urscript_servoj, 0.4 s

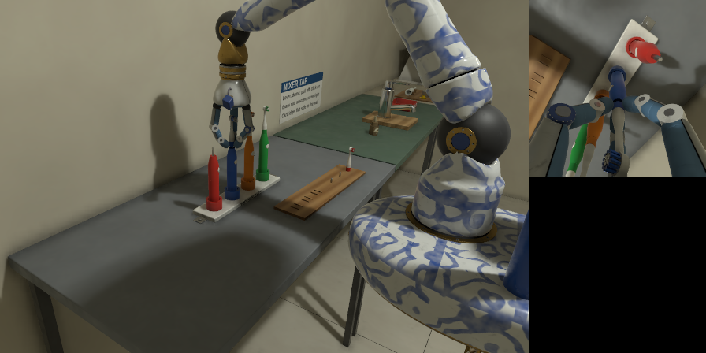R joints 13 31 20 91 -11 60 10, 555 12 962, 0 1 -100, 100 -1 0, 11, tips 0 -14 146, 13 7 147, -10 5 146. Torso joints 514. Base. Camera 41 739 1274, 46 -79 -41, -86 -51 4
servoj([0.2353, 0.5444, 0.3539, 1.5898, -0.1984, 1.0423, 0.1810])
rq_move(235)
set_thumb([0.000, -0.014, 0.146])
set_index([0.013, 0.007, 0.147])
set_middle([-0.010, 0.005, 0.146])
set_torso([0.514])
set_base([0.000, 0.000, 0.0000])

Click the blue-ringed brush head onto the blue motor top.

servoj([0.2155, 0.5848, 0.3348, 1.6283, -0.2242, 0.9660, 0.2060])
rq_move(201)
set_thumb([0.000, -0.024, 0.147])
set_index([0.020, 0.012, 0.147])
set_middle([-0.021, 0.012, 0.146])
set_base([0.000, 0.000, -0.0001])
